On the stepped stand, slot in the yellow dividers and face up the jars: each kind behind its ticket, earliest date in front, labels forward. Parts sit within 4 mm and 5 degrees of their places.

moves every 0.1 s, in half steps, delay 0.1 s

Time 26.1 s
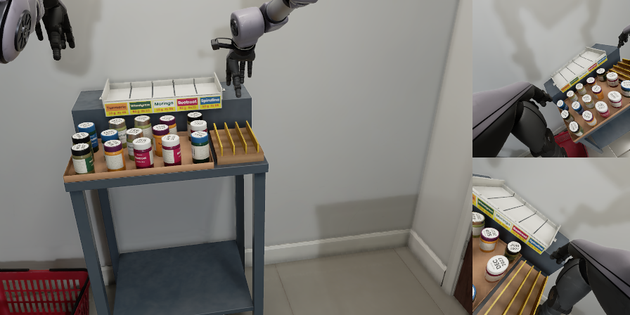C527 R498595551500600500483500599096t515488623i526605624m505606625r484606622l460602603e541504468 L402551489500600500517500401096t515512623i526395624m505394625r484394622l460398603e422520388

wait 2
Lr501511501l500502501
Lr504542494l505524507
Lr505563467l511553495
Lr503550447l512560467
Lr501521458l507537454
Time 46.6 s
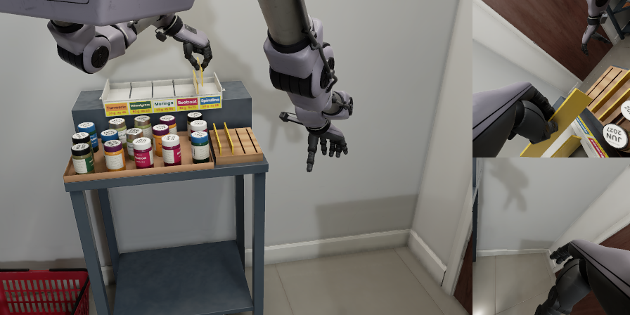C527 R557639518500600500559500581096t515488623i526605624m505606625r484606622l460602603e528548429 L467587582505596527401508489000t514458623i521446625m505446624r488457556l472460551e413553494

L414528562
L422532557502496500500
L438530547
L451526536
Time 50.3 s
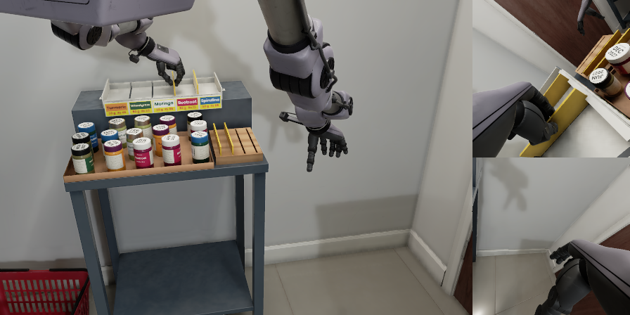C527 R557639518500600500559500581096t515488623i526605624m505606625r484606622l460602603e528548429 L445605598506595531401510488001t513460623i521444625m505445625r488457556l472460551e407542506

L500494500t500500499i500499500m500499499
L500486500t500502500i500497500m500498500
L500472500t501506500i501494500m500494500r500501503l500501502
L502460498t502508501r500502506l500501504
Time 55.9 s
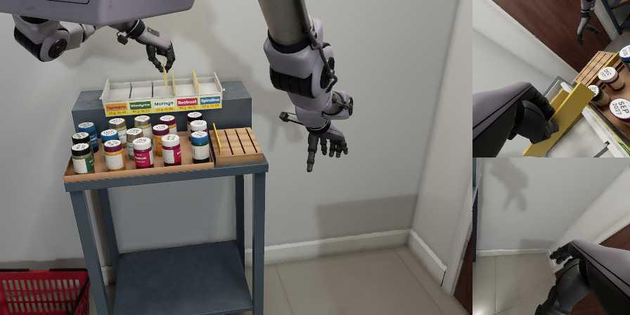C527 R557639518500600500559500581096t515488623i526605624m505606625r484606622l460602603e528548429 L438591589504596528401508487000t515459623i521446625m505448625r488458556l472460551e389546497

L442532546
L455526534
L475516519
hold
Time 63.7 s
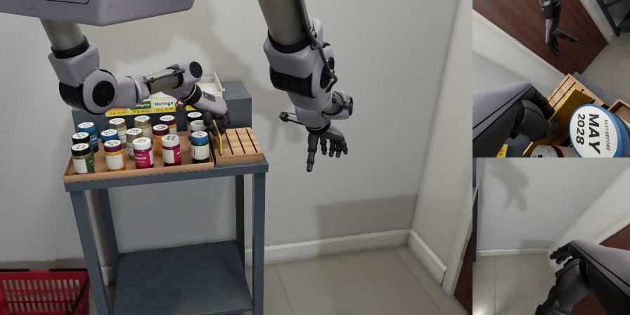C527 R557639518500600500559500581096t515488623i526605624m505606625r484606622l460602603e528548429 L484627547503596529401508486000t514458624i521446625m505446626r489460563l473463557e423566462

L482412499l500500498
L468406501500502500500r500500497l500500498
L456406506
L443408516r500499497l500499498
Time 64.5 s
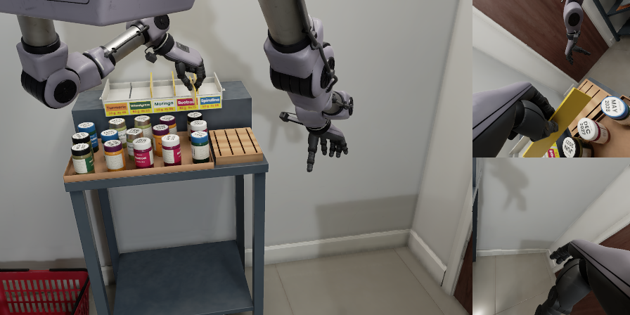C527 R557639518500600500559500581096t515488623i526605624m505606625r484606622l460602603e528548429 L464592553504596529401508487000t514458624i521446625m505446626r488458557l473462553e401564469

L406468562
L405480564t508460476m500523485r500499499l500499499
L403488566
L405500568
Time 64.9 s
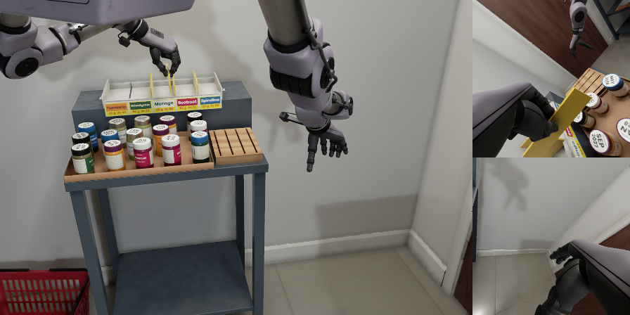C527 R557639518500600500559500581096t515488623i526605624m505606625r484606622l460602603e528548429 L445586565504596528401508487000t514459624i521446625m505446626r488457556l472460551e379551482

L403510570
L407518570500498500500
L409524568
L417530563
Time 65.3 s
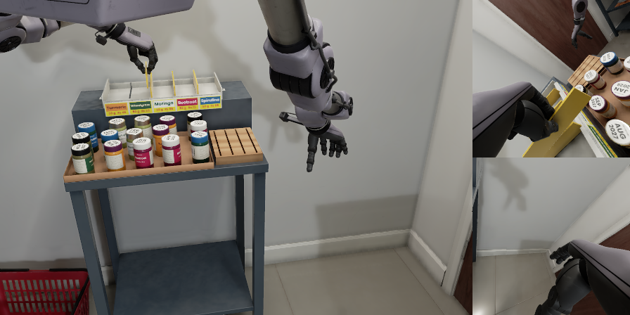C527 R557639518500600500559500581096t515488623i526605624m505606625r484606622l460602603e528548429 L425589580504596528401508486000t514459624i521446625m505446626r488457556l472460551e369539490

L424532557
L436530547
L451522534502498500500
L473514519
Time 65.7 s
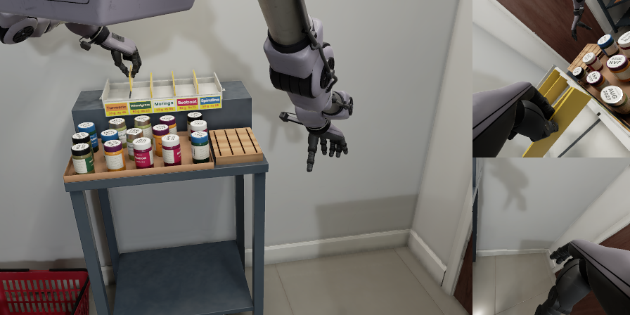C527 R557639518500600500559500581096t515488623i526605624m505606625r484606622l460602603e528548429 L411595591504596528401508486000t514459624i521446625m505447626r488457556l472460551e373536497

hold
hold
hold
L500508500508504502500
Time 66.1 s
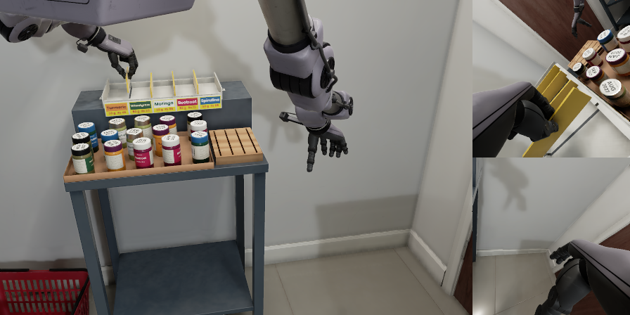C527 R557639518500600500559500581096t515488623i526605624m505606625r484606622l460602603e528548429 L409596592504596529401508485000t514459624i521446625m505447626r488457556l472460551e374535499

L500514498514508501500
L500514496512506502500
L498508498
L500506500
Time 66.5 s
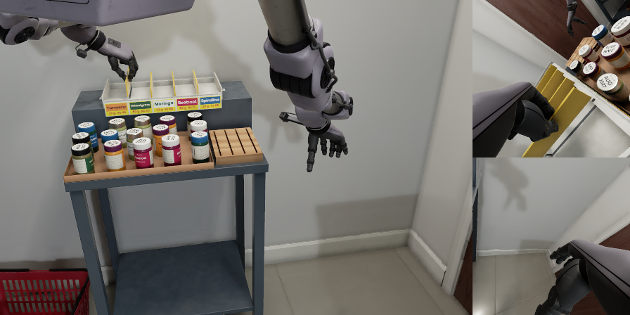C527 R557639518500600500559500581096t515488623i526605624m505606625r484606622l460602603e528548429 L408598592504593535401508490000t514459624i521446625m505447626r488457556l472460551e373536497

L500508500t508461477m500524484
L500510500
L500512500
L500510500
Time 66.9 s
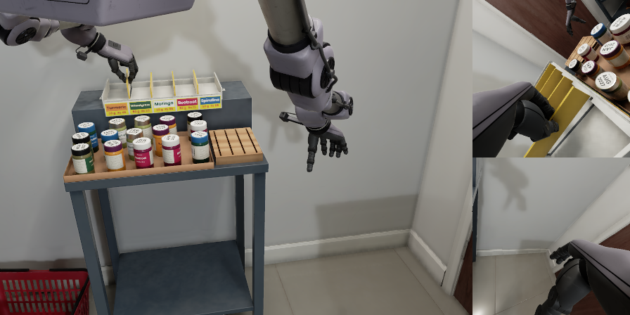C527 R557639518500600500559500581096t515488623i526605624m505606625r484606622l460602603e528548429 L408600592504593535401508490000t515459624i521446625m505447625r488457556l472460551e374537497

L500512496
L500514494
hold
hold
L500502496
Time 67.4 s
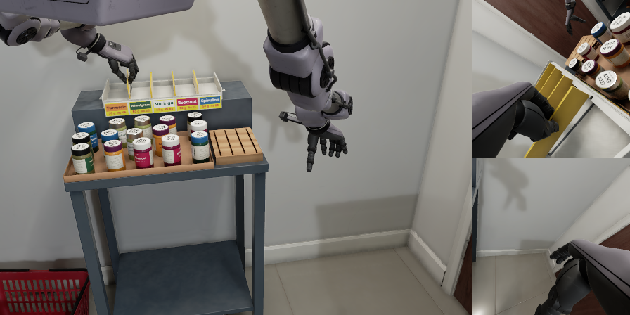C527 R557639518500600500559500581096t515488623i526605624m505606625r484606622l460602603e528548429 L408600592504593536401508490000t515459624i521446625m505447625r488457556l472460551e374537497

L500494498
L500492498
hold
hold
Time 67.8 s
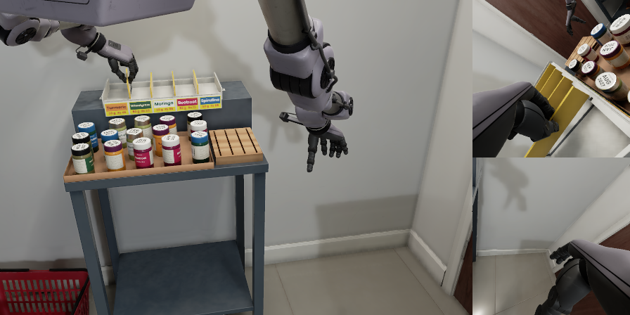C527 R557639518500600500559500581096t515488623i526605624m505606625r484606622l460602603e528548429 L408599592504593535401508490000t515459624i521446625m505448625r488457556l472460551e374536497

hold
L502496502498510504500
L502492502496516508500
L502492502496512506500
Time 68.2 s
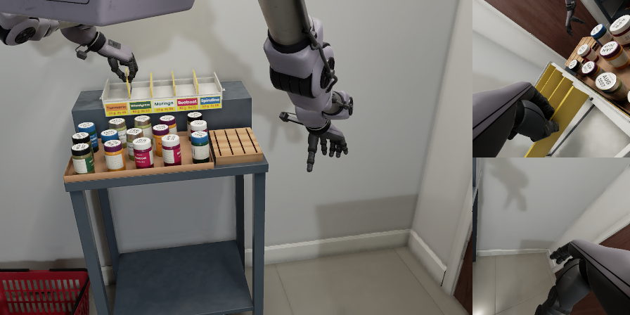C527 R557639518500600500559500581096t515488623i526605624m505606625r484606622l460602603e528548429 L408599592504594535401507492000t515459624i521446625m505448625r488457556l472460551e374536498

L498500500
L498506498
L500508500
L502510502
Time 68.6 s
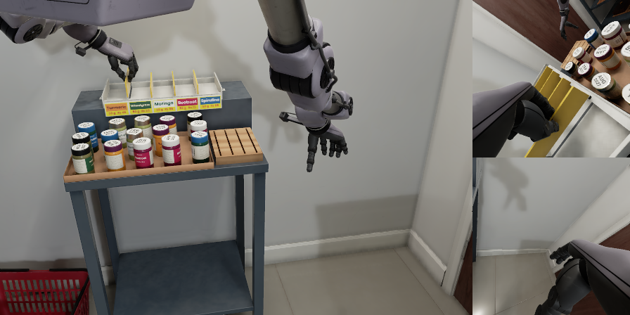C527 R557639518500600500559500581096t515488623i526605624m505606625r484606622l460602603e528548429 L408598592503594533400504497000t515459624i521446625m505448625r488457556l472460551e377536500

L500510500
L500510498
L500510496
L500510496
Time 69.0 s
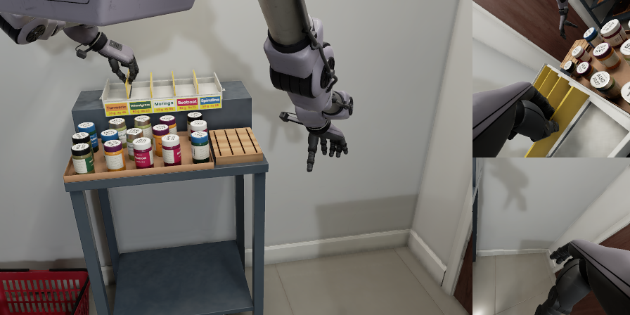C527 R557639518500600500559500581096t515488623i526605624m505606625r484606622l460602603e528548429 L408600592503594533400504497000t515459624i521446625m505448625r488457556l472460551e378536500

hold
hold
hold
L502518494
L502530492
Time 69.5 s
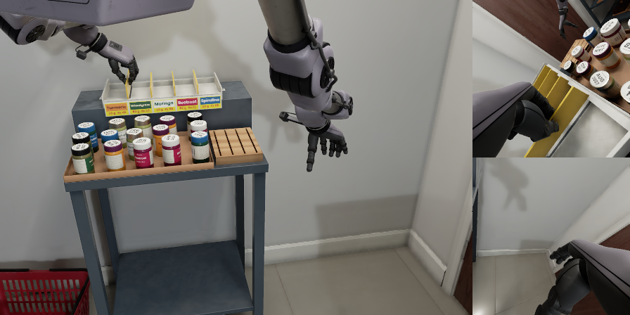C527 R557639518500600500559500581096t515488623i526605624m505606625r484606622l460602603e528548429 L408601592503594534400504497000t515459624i521446625m505448625r488457556l472460551e378537500

L502536490
L500538488498500502500
L500534488
L501532484t507459475m500520488
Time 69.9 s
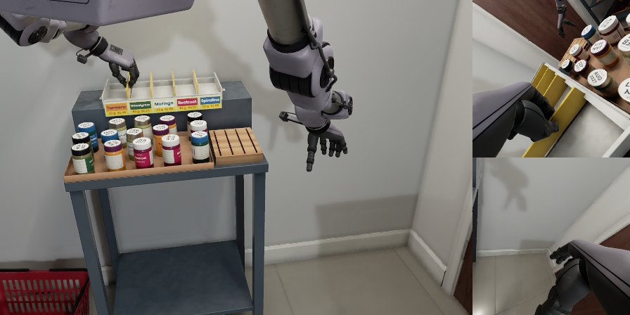C527 R557638518500600500559500581096t515488623i526605624m505606625r484606622l460602603e528548429 L408604592503594534400504497000t515459624i521446625m505448625r488457556l472460551e379538500

L501530484
hold
hold
L502520488
L500516492t505468483i499516492m500516491
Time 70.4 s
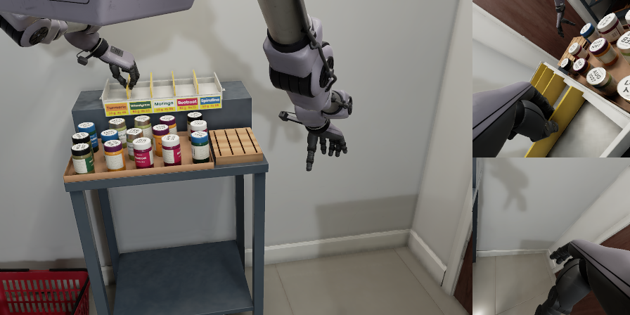C527 R557638519500600500559500581096t515488623i526605624m505606625r484606622l460602603e528548429 L408605592502594535400504497000t514459624i521446625m505448625r488457556l472460551e379538499

L500510496t501488496i500506498m500506497
L500506498t500501500i500499500m500500499
L500504500m500500499
L500502500t500501500m500500499
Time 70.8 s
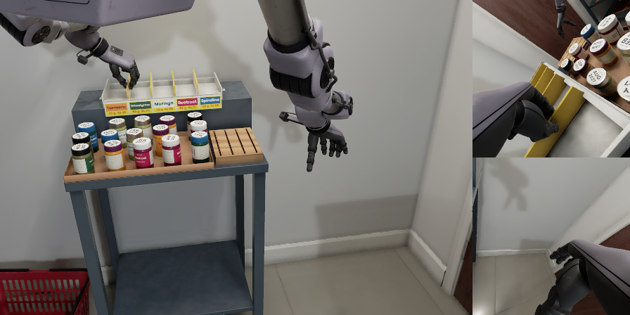C527 R557639518500600500559500581096t515488623i526605624m505606625r484606622l460602603e528548429 L408604592502594533400504497000t514460624i521444626m505446625r488457556l472460551e380538500

L500494500i500500499m500499500
L500486500t500502499i500497499m500497500
L500472500t500506499i501493500m500493500r500501503l500501502
L502460498t500504499i500497500m500498500r500502505l500501504
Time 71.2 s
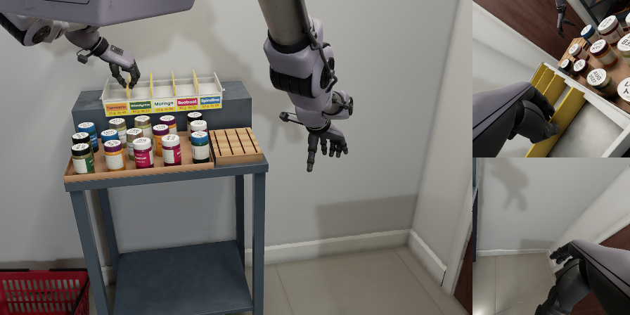C527 R557639518500600500559500581096t515488623i526605624m505606625r484606622l460602603e528548429 L408604592502594533400503497003t514462624i521443625m505444625r488457556l472460551e380537501

L509458482500490500500t501504500i500496500m500497500r500501505l500501504
L523468463502480500500t501505500i500495500m500495500r500501505l500501505
L536480440502470500500t501508501i501492501m500491501r500501505l500501504
L545488428502464500500t500510501i501490501m500489501l500501503
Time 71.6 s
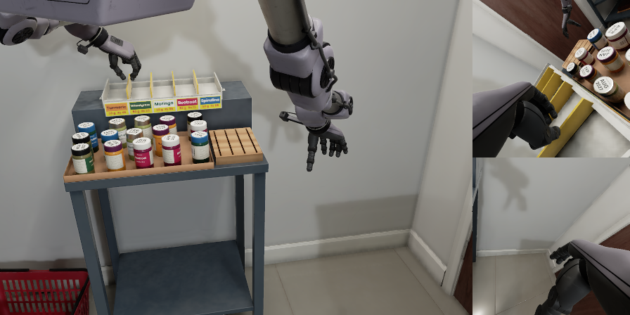C527 R557638518500600500559500581096t515488623i526605624m505606625r484606622l460602603e528548429 L410596589500594534401503490014t515468624i522437625m505439625r488459561l473461556e371536495

L555498418502460500500t500511500i501489500m500489500r500501503
L560508411502460500500t500511500i501489500m500489500l500500501
L560520411502460500500t500511500i501489500m500489500l500500501
L559528416502458502500t500508500i501493500
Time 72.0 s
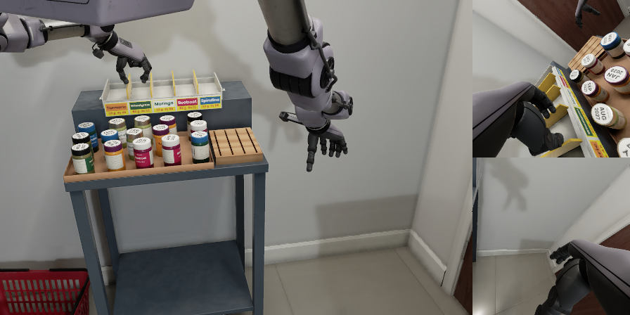C527 R557639518500600500559500581096t515488623i526605624m505606625r484606622l460602603e528548429 L420595573490594534407502465041t515480624i523424625m505425625r489460566l473462559e363542480

L557534420504456502500t500505500i500498500
L555538424502458504500
L547540434502460504500
L542538444502460504500
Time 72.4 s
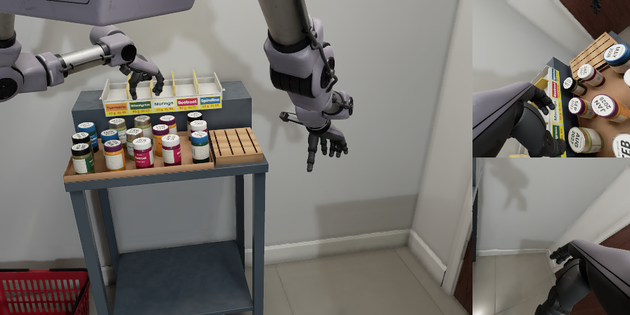C527 R557639518500600500559500581096t515488623i526605624m505606625r484606622l460602603e528548429 L431602556479593530421502439055t515488624i524418626m505418626r489460566l473462560e378560459

L534534455502464504500
L527528465500472504500
L513514481500484502500
L504506494500494502500
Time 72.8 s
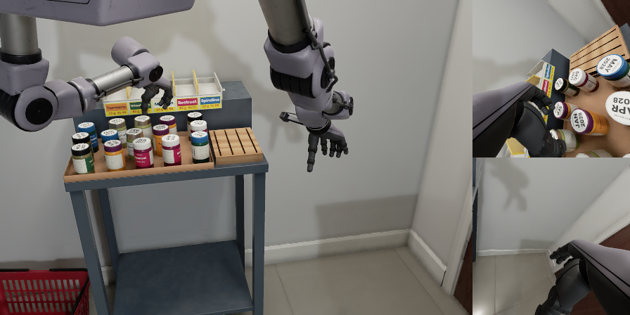C527 R558639518500600500559500581096t515488623i526605624m505606625r484606622l460602603e528548429 L439608545470592525439502421055t515488624i524418626m505418626r489460566l473462560e399568445

hold
hold
hold
L496500500 B500500499
L490498498500498500500 B500500496
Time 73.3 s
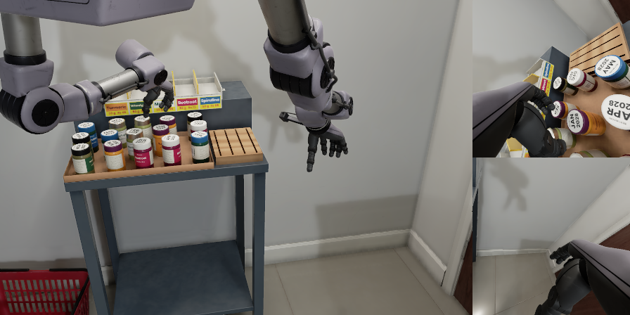C527 R557639518500600500559500581096t515488623i526605624m505606625r484606622l460602603e528548429 L439609545469592524441501419055t515488624i524418626m505418626r489460566l473462560e401568443

L484500499 B500500492
L478500497500496500500 B500500489
L472500497500494500500 B500500487
L466500497500492500500 B500500484
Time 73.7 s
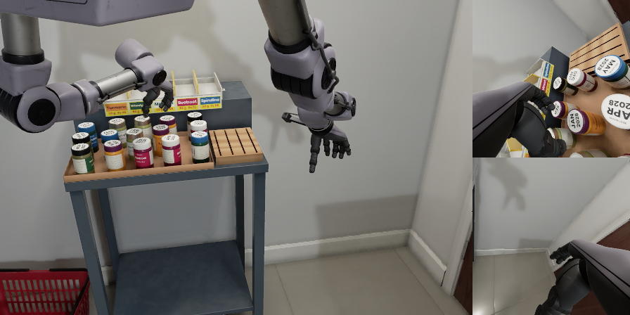C527 R560639516500600500560500580096t515488623i526605624m505606625r484606622l460602603e529548428 L439609545469592524441501420055t515488624i524418626m505418626r489460566l473462560e399568444

L464500497500492500500 B500500482
L460500496500492500500 B500500480
L456500494500492500500 B500500478
L454500494500492500500 B500500477
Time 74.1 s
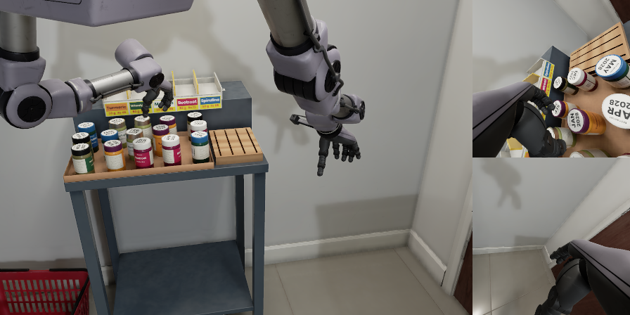C527 R565639510500600500564500577096t515488623i526605624m505606625r484606622l460602603e530548424 L439609545469592524441501419055t515488624i524418626m505418626r489460566l473462560e393566447

L454500494500490500500 B500500476
L454500496500490500500 B500500476
L452502494500490500500 B500500476
L452500494500490500500 B500500477
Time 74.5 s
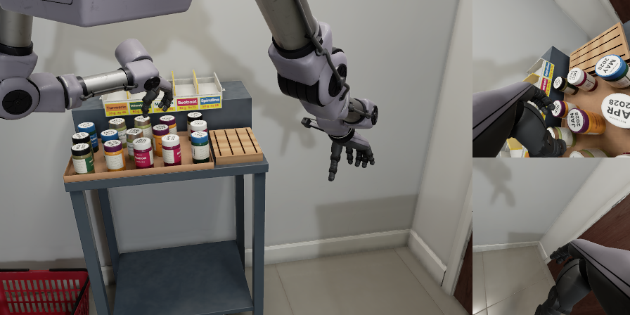C527 R572639503500600500569500572096t515488623i526605624m505606625r484606622l460602603e531548419 L439609544469592524441501419055t515488624i524418626m505418626r489460566l473462560e387563452

L454500496500490500500 B500500477
L458500496500492500500 B500500478
L462500496500492500500 B500500480
L466500495500494500500 B500500483
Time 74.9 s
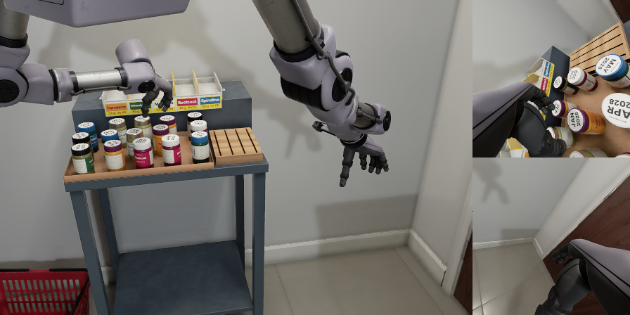C527 R578639495500600500574500568096t515488623i526605624m505606625r484606622l460602603e532548414 L439609545469592524441502419055t515488624i524418626m505418626r489460566l473462560e380558457

L470500497500494502500 B500500485
L474500497500494502500 B500500487
L482500499500496500500 B500500490
L488500498 B500500494
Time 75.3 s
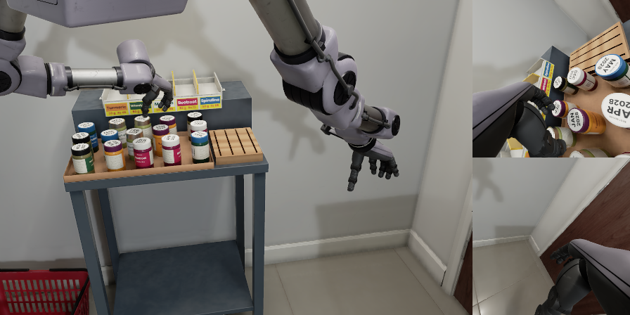C527 R583639489500600500577500564096t515488623i526605624m505606625r484606622l460602603e532548410 L439609545469592524441501419055t515488624i524418626m505418626r489460566l473462560e377554462

L494500500
hold
hold
R507508482500502498500 L506504492500494500500
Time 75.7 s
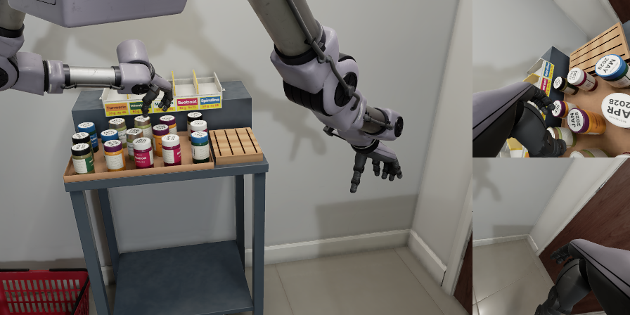C527 R583639488500600500577500563096t515488623i526605624m505606625r484606622l460602603e533548409 L438609545469592524441501419055t515488624i524418626m505418626r489460566l473462560e376552463

R516516459500504494500 L513506481500488500500
R525526427500508490500 L521510471500482502500
R530528409500510488500 L523512467500480502500
R526526397499508486500 L527516463500476502500
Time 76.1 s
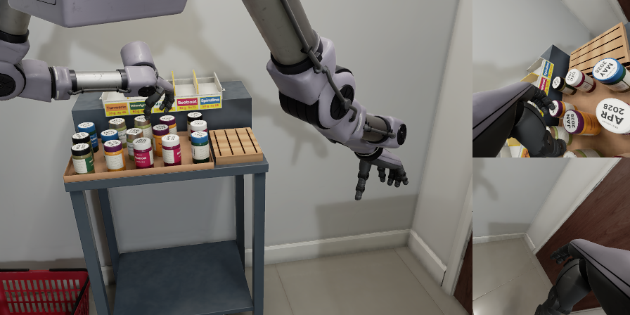C527 R587641480504600500579497561096t515488623i526605624m505606625r484606622l460602603e530553403 L441610541467592522447501415055t515488624i524418626m505418626r489460566l473462560e382557458

R522518397497506484500 L528516461500474502500
R514512395497506482500 L530514461500474502500
R510506396497504482500 L528516461500474504500
R502498400497502484500 L527516463500476504500
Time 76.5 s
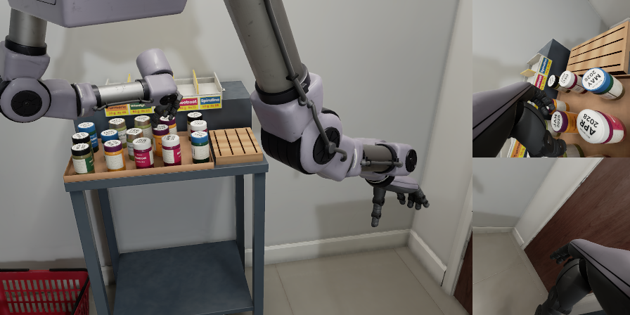C527 R592645459515599498581489557096t515488623i526605624m505606625r484606622l460602603e522563386 L446613533463592516463501407055t515488624i524418626m505418626r489460566l473462560e397564446

R498492406495500484500 L525514467500478502500
R495488422497500486500 L521510473500480502500
R494490446498498490500 L515510477500484502500
R495492472
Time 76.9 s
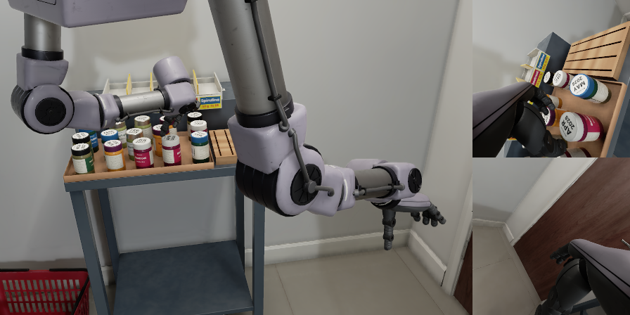C527 R592644440525597496580481557096t515488623i526605624m505606625r484606622l460602603e513567370 L451616526459591509478500402055t515488624i524418626m505418626r489460566l473462560e409567439

L504502496
R500500502 L500500500500500500500
L500500500
L500502500
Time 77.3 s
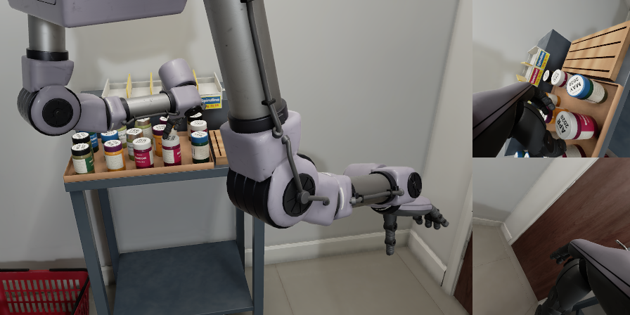C527 R591643436527596496579480558096t515488623i526605624m505606625r484606622l460602603e511568366 L452616524458591508482500402055t515488624i524418626m505418626r489460566l473462560e412567437

L500514502
L500530502t500497500i500502500m500502500
L500534502t500494500i500505500m500505500
L500528500m500505500
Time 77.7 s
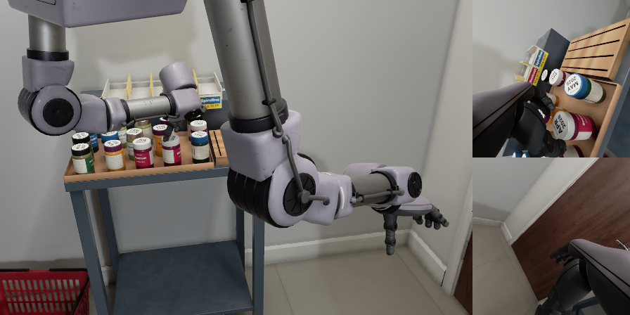C527 R591643436527596496579480558096t515488623i526605624m505606625r484606622l460602603e511568366 L452619525458591508482500402054t515488624i524418626m505418626r489460566l473462560e412567438

L498516500t500495500i500505500m500505500
Lt500501500i500504500m500504500
Lt501486498i499507499m500506498r500500499l500500499
L500498500t502471493i499513497m500512496r500500497l500500497
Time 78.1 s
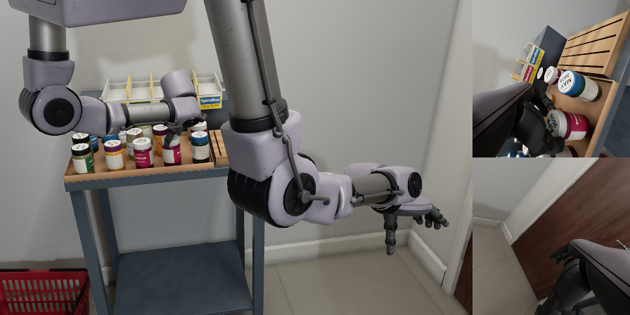C527 R591643436527596496579480558096t515488623i526605624m505606625r484606622l460602603e511568366 L452623525458591508482500402045t515484625i523423626m505424626r489460566l473462560e412567438

L500484500t503463489i499516496m500514495
L500466500t503469492i499515497m500513496r500500497l500500497
L500444500t503472493i499516497r500500497l500500498
L500430500498504500500t503476494i499513498m500512497r500500497l500500498
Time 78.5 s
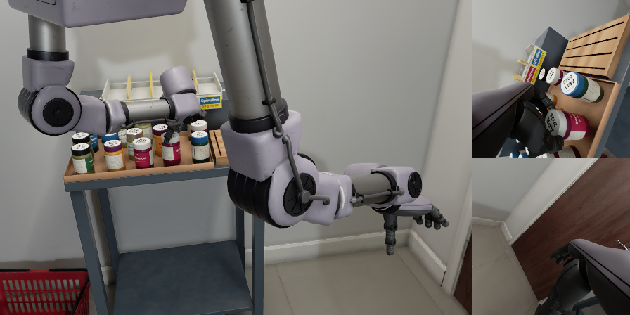C527 R591643436527596496579480558096t515488623i526605624m505606625r484606622l460602603e511568366 L452620525458591508482500402042t514481624i523424625m505425625r489460563l473462556e412567438

L500418500500508500500t503480496i499511498m500509498r500500497l500500498
L500412498500512500500t502484497i499509499m500507498r500499497l500499498
L500412496500514500500t502487498i499508499m500506499l500499498
L500414498500518500500t501488498i499507499m500505499r500499498l500499498
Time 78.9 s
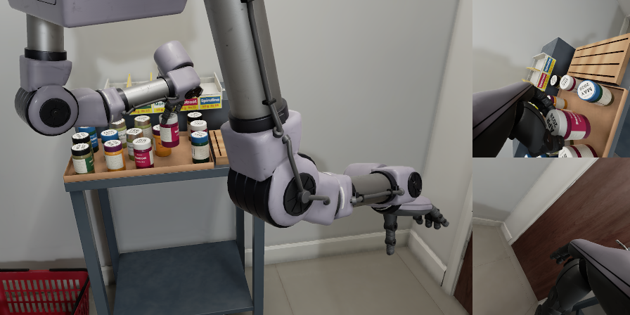C527 R591643436527596496579480558096t515488623i526605624m505606625r484606622l460602603e511568366 L452604525459591510477500403042t515482624i523424625m505425625r489460559l473462554e411567437

L500418502500522502500t501489498r500499498l500499498
L498422508500524502500
L499432516500524500500t501487498m500506498r500499499l500499499
L499444526500524500500t501484497i499509498m500507498r500499499
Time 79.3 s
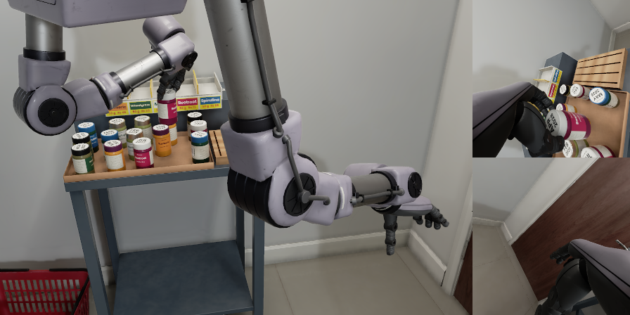C527 R591643436527596496579480558096t515488623i526605624m505606625r484606622l460602603e511568366 L452587525461591516463500407043t515483624i523424626m505425625r488458557l472461551e410567438

L500456538500524500500t501483497m500508498
L500466550500524500500t501482497i499510499
L499478562500524500500t501481497i499510499
L499488570500526500500m500508498
